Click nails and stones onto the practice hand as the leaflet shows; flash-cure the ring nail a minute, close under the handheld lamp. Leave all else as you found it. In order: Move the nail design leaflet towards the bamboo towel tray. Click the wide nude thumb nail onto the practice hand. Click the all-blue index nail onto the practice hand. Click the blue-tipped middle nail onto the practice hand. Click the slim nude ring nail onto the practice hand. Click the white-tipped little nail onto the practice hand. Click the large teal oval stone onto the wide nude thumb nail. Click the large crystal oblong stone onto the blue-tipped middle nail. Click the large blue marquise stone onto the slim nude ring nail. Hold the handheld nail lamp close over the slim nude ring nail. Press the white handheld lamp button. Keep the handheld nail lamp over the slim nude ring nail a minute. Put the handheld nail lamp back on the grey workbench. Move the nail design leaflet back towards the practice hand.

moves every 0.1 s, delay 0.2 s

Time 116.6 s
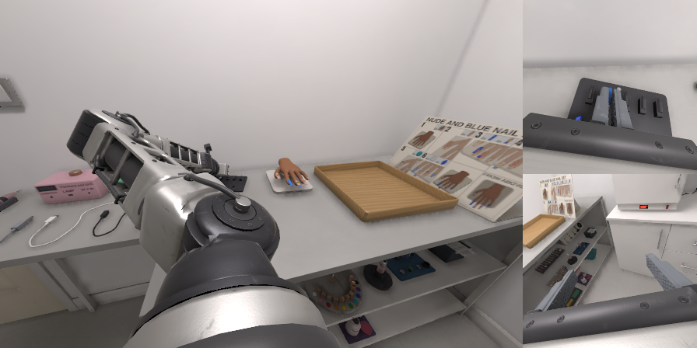C527 R600540175564542564571500430110e529571110 L454589430506560580600500492007e433518326 E578527

L545489486500496500500
L546490486500496500500
L546490485500497500500
L546490485500497500500
L546491485500497500500
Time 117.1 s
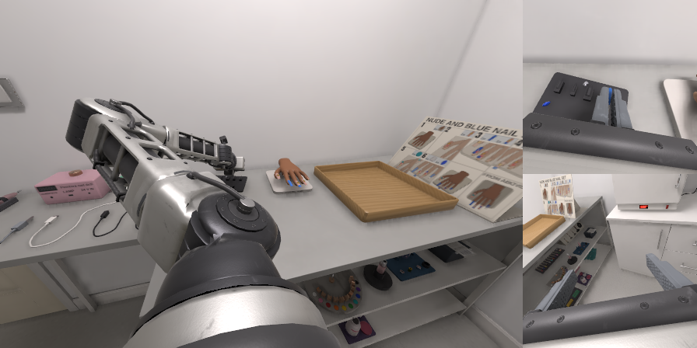C527 R600540175564542564571500430110e529572110 L475581423502560580600500498007e434518328 E578527

L546491485500497500500
L546491485500496500500
L546492485500496500500
L544496486500497500500
L541499486500497500500
